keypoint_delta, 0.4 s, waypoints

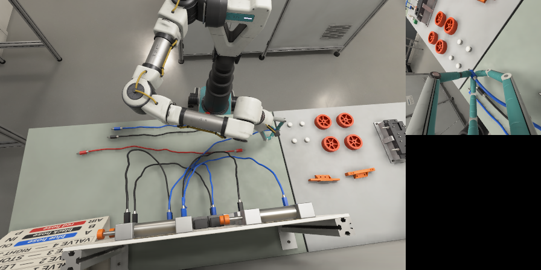R 354 839 369, 61 79 11, -78 62 -14, 8, tips 0 -12 196, 9 6 198, -8 4 198. Base. Camera 904, 6 93 37, 100 -6 0

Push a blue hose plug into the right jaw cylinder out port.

R464473522522494469447535482t500527489i456477473m545477472 B500500500
